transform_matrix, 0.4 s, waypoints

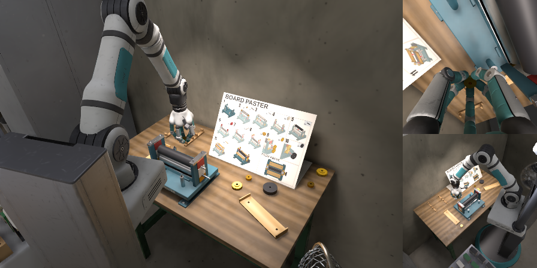R 551 23 125, 1 0 -100, 28 96 0, 20, tips 0 -18 147, 17 -5 146, 10 15 147, -10 15 146, -16 -5 146. Base. Camera -377 -472 841, 76 34 -56, 35 -93 -9
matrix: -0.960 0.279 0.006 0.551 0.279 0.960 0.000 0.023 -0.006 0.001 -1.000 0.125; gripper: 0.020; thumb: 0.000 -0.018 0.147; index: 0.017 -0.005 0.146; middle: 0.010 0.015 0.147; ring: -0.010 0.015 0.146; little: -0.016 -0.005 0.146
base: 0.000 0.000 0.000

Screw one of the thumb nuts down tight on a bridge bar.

matrix: -0.928 -0.373 -0.002 0.528 -0.373 0.928 0.003 0.052 0.001 0.003 -1.000 0.169; gripper: 0.005; thumb: 0.000 -0.004 0.140; index: -0.001 0.000 0.135; middle: -0.001 -0.002 0.136; ring: 0.000 0.000 0.136; little: 0.000 0.002 0.136
